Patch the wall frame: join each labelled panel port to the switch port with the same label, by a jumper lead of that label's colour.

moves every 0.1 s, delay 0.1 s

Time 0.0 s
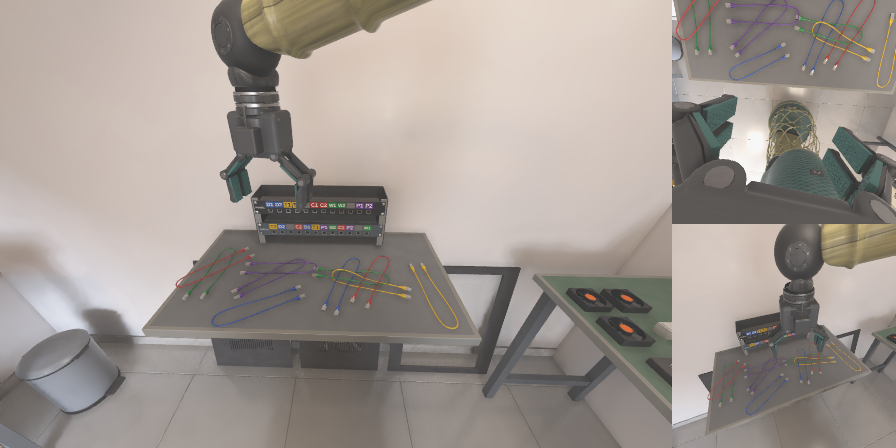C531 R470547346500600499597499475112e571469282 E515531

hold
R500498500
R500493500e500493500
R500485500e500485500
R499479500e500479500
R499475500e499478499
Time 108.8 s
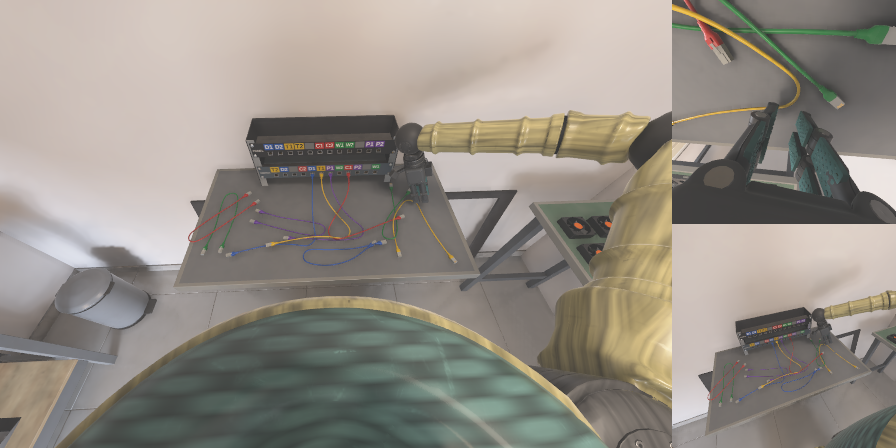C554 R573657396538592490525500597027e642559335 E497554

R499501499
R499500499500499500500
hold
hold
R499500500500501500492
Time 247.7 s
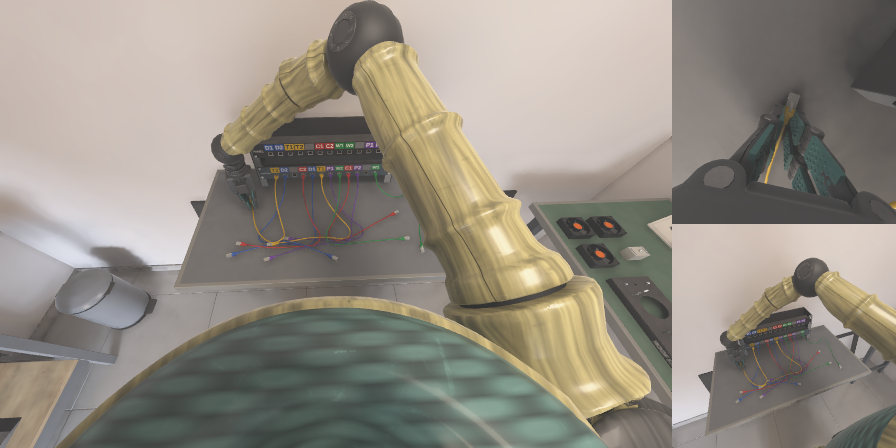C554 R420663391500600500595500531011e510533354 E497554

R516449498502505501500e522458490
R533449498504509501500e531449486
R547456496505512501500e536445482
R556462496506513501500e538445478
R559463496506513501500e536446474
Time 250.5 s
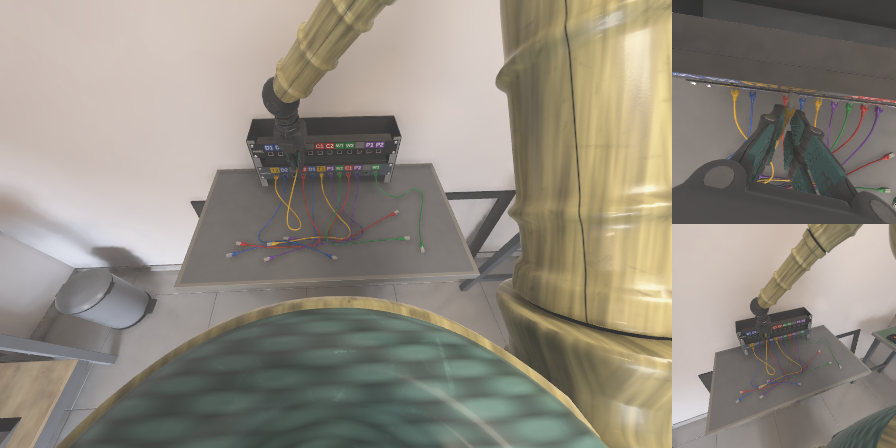C554 R467625401502598521599500489011e539488336 E497554

R500500503
R500500500
hold
hold
hold
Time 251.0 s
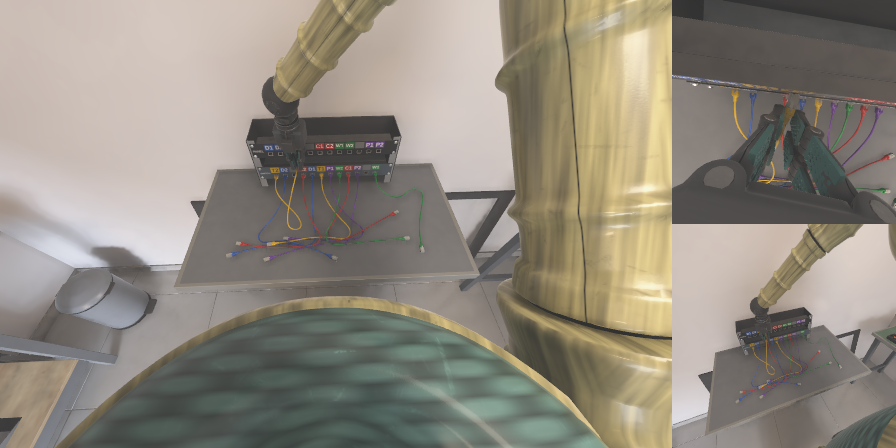C554 R467625401502598521599500489011e539488336 E497554

hold
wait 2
R499501499
R498502499
R498502500
R498501501
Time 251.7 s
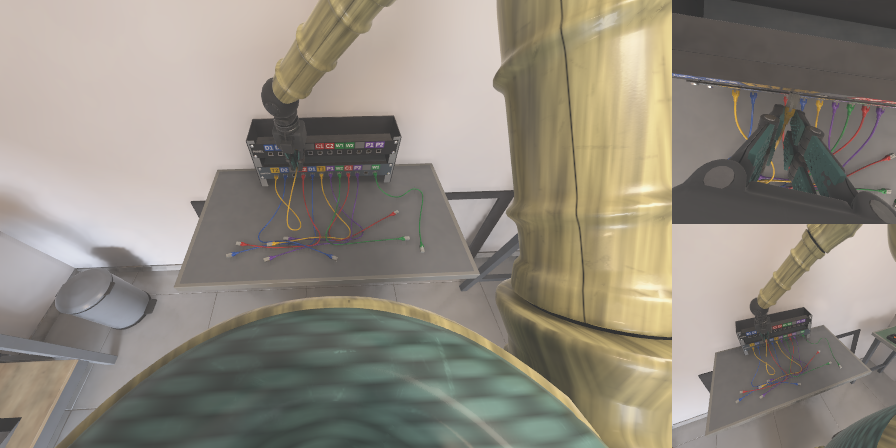C554 R466626401502598521599500489011e538488336 E497554

hold
R501499502496497501500
R503498503493493501500
R504496504490490501500
R505495503490489500500
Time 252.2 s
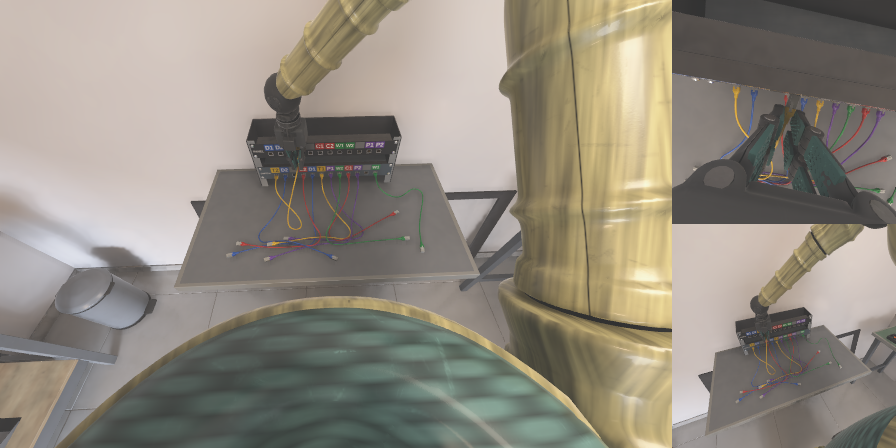C554 R467625402500599512600500498011e546493342 E497554

R503497502493493500500
hold
hold
R500498502497499500500
R501496505494497500500
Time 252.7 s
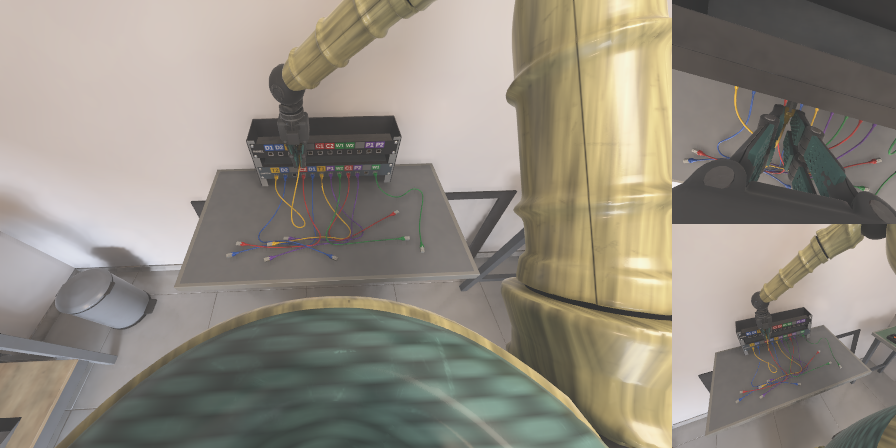C554 R468624403500600504600500504011e551497345 E497554

R501497507
R501499507
R500499507
R500499509
R500499510e502504503
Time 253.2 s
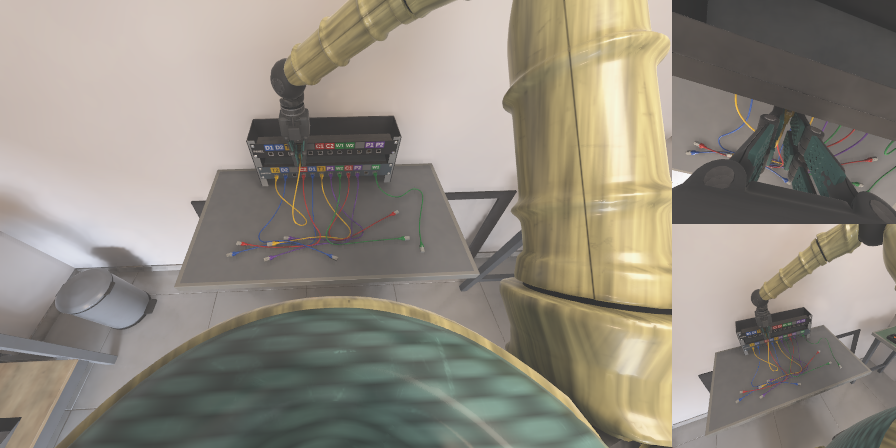C554 R468623405500600499600500506011e553501348 E497554

R500499510501500500500e502504503
hold
R500500506
R500500502
R501500498
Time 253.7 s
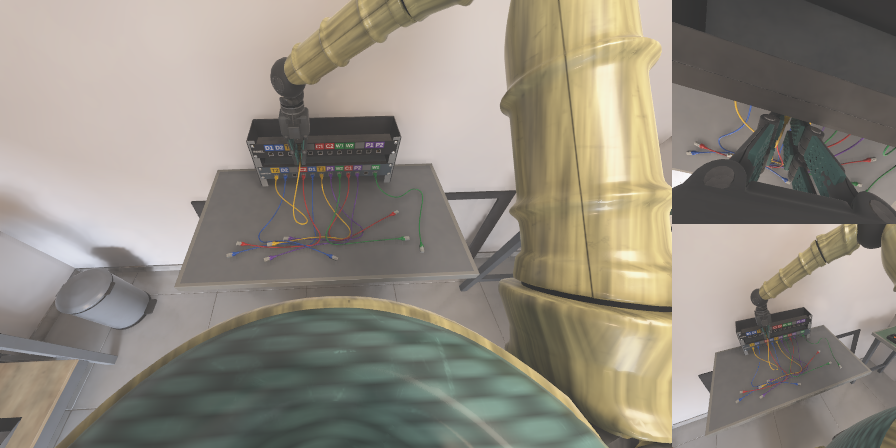C554 R468623406500600499600500507011e553502349 E497554

hold
R501499498
hold
hold
R500499499500500500500
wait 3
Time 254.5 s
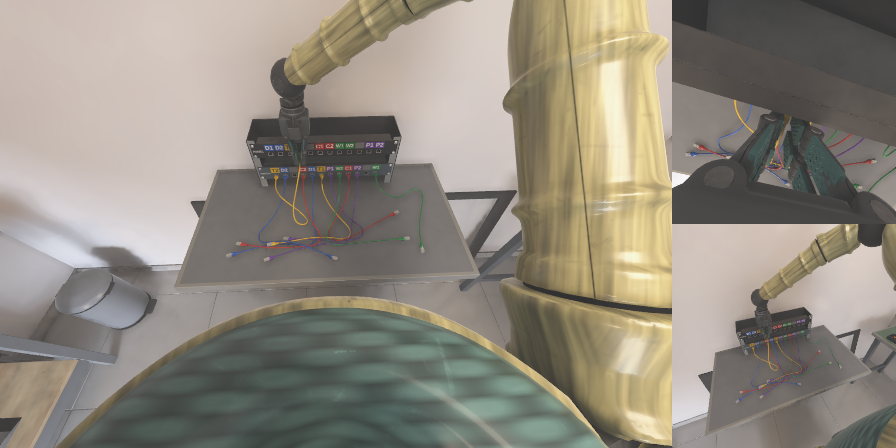C554 R468623405500600500600500507011e553501348 E497554

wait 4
R500500499500500500510
R500500499500500500508
hold
hold
R500497499
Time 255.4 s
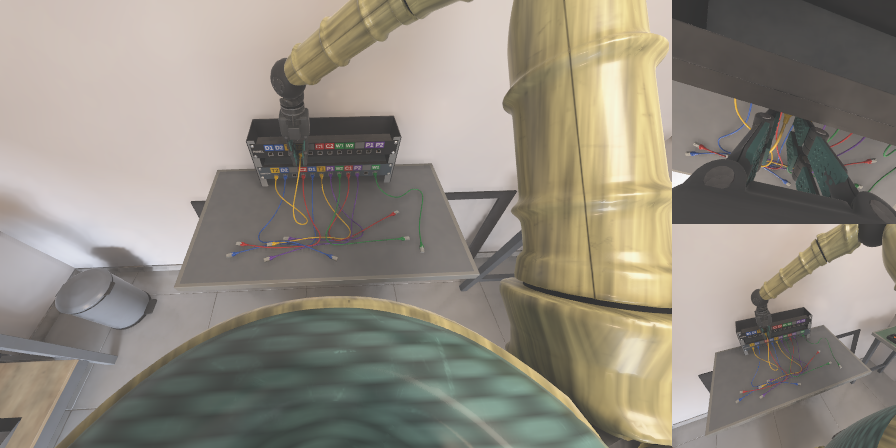C554 R468623405500600500600500507019e553501348 E497554

R500487495
R500480492e507489492
R500485494e514499499
Re519513508
R501501501e521520512
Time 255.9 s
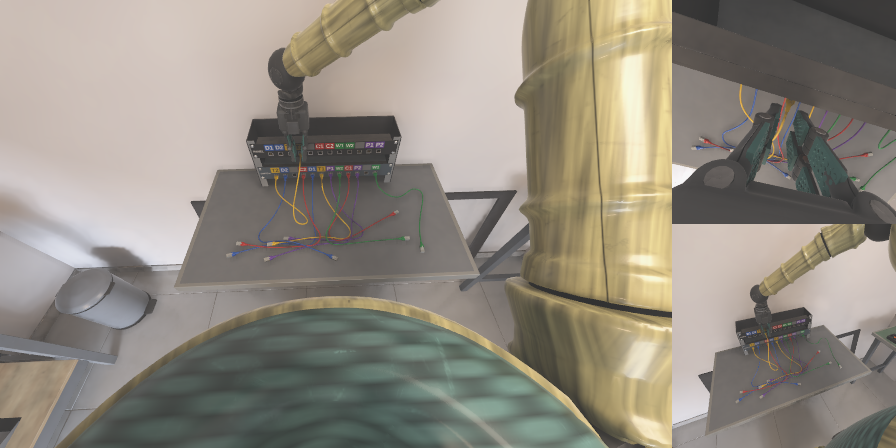C554 R468617403500600500600500507019e558501348 E497554

Re521521512
R500499499500501500507e520522512
R501496484500505500500e518508503
R504493465500511500500e514486490
R508493455500521500500e508471481
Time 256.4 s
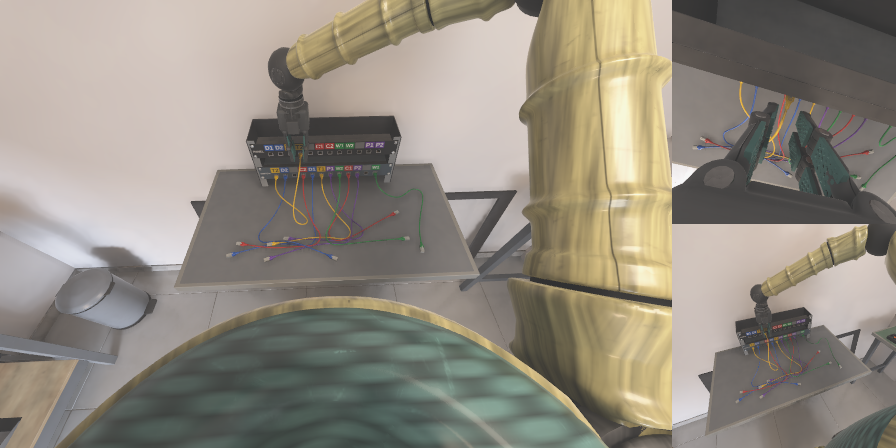C554 R469617401500600500600500504026e567508351 E497554

R511497455500532500500e503467478
R513503458499539500500e498467476
R514506461499540500500e494466475
R514505460499540500500e491466473
R514503459499540500500e487466471
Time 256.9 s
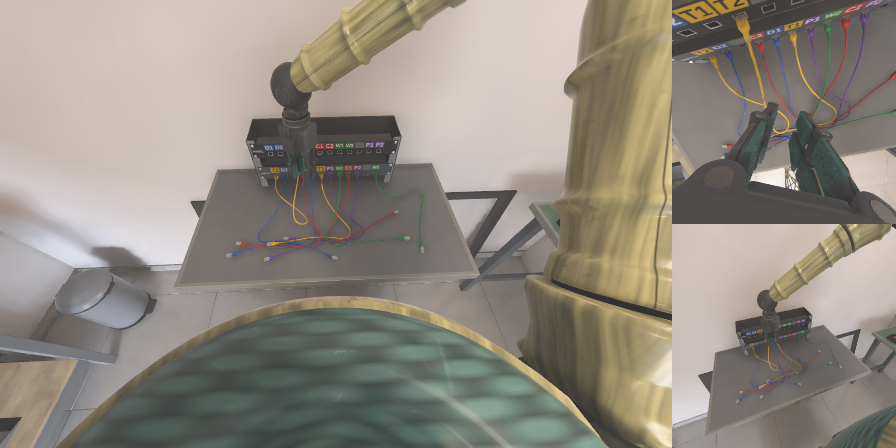C554 R475617378500600501586500449026e568491339 E497554

R513504459499540500500e483466469
R513504460499541500500e480467468
R514505460499540500500e477468467
R514505460499540500500
R513512460500540500500
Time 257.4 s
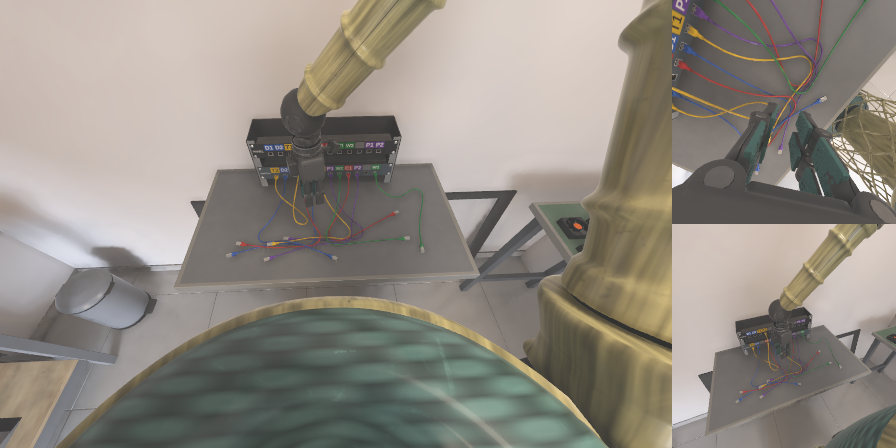C554 R484620354500600500520500402026e554469318 E497554

R512523462500539500500
R509540473499532500500
R505554485499523500500
R503556494499514500500
R501547499500508500500
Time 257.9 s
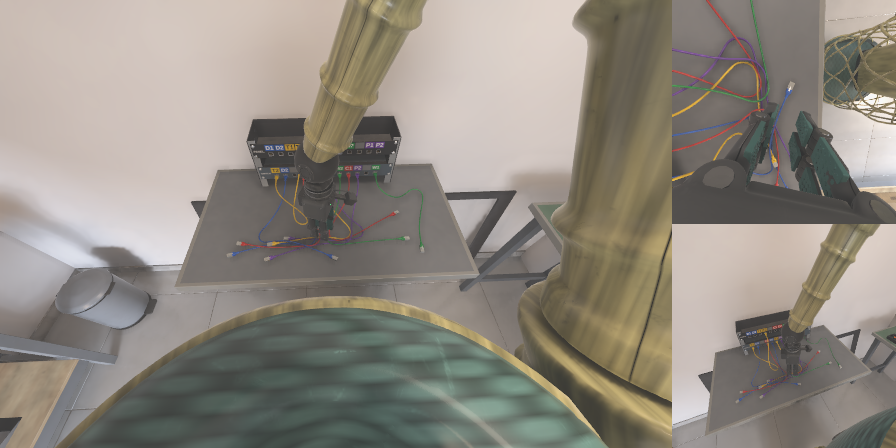C554 R490639340500600500463500407026e525471315 E497554

R500534499500504500500e463523512
R500524499500502500500e474517508
R500514500501502500500e487511506
R500506500e496505503
R500502500500500500500e498501501
